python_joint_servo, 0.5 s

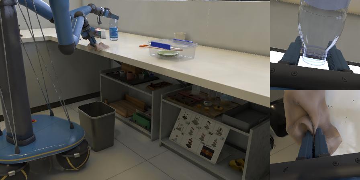R joints -25 6 120 -21 -106 131, 494 -105 771, 42 -19 -89, 81 -37 46, 8. L joints -14 50 56 19 -37 -19, 865 -30 937, 84 -42 -34, 44 90 0, 55. Torso joints 508. Base. Camera -976 -1330 1091, 81 49 -33, 52 -86 0
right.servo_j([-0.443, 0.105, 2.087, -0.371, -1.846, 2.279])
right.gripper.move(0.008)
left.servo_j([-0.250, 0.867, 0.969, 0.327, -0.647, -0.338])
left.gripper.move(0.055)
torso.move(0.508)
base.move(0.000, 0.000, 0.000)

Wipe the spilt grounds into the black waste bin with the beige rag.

right.servo_j([-0.543, 0.001, 2.206, -0.375, -1.887, 2.305])
right.gripper.move(0.004)
left.servo_j([-0.250, 0.866, 0.974, 0.325, -0.651, -0.335])
left.gripper.move(0.052)
